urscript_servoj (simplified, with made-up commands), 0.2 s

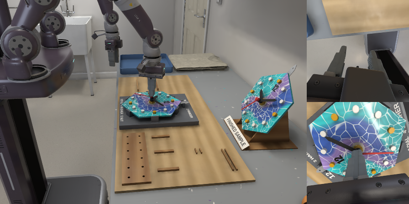R joints -15 32 30 82 0 37 -54, 474 -80 103, -1 0 -100, -93 37 1, 0. L joints 14 5 36 121 -1 18 -30, 314 252 130, 0 0 -100, -29 -96 0, 51. Torso joints 722. Base. Camera 379 -992 530, 10 88 -46, 99 -11 0
right: servoj([-0.2586, 0.5582, 0.5206, 1.4279, -0.0037, 0.6417, -0.9341])
right: rq_move(255)
left: servoj([0.2394, 0.0876, 0.6261, 2.1133, -0.0108, 0.3147, -0.5247])
left: rq_move(118)
set_torso([0.722])
set_base([0.000, 0.000, 0.0000])

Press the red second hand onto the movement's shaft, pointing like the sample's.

right: servoj([-0.2596, 0.5823, 0.5261, 1.4145, -0.0035, 0.6259, -0.9333])
right: rq_move(254)
left: servoj([0.2385, 0.0918, 0.6251, 2.1087, -0.0114, 0.3174, -0.5233])
set_base([0.000, 0.000, -0.0001])
